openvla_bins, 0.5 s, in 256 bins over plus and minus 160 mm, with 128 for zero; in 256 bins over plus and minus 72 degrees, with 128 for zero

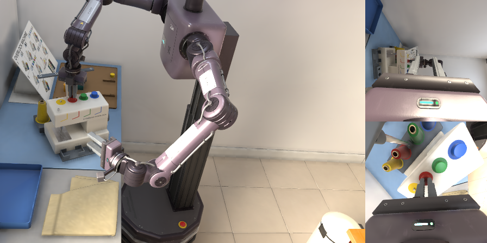R -490 -121 1712, -18 77 61, 97 23 0, 8. L -311 63 1311, -77 -50 41, 18 -78 -60, 32. Base. Camera 1282, 18 -77 -61

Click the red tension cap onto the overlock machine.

127 135 134 128 128 128 20 129 128 128 128 128 128 75 128 128 128
